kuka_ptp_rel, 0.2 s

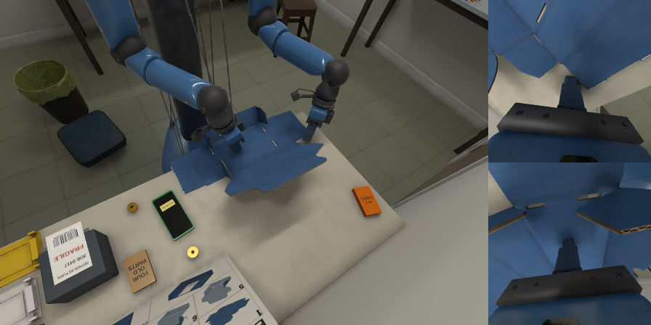R joints -21 -3 101 12 -86 -69, 422 -32 818, 13 27 -96, -99 0 -13, 0. L joints 8 3 94 16 -87 27, 497 208 816, 21 -26 -94, -52 78 -33, 0. Torso joints 720. Base. Camera 773 -260 1453, -40 30 -87, 51 86 6

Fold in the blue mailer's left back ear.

R: PTP_REL {A1 -0.03, A2 0.08, A3 -0.10, A4 -0.02, A5 0.00, A6 0.03}
L: PTP_REL {A1 0.96, A2 2.27, A3 -1.48, A4 2.24, A5 -2.69, A6 1.11}
L: GRIP(1.3)
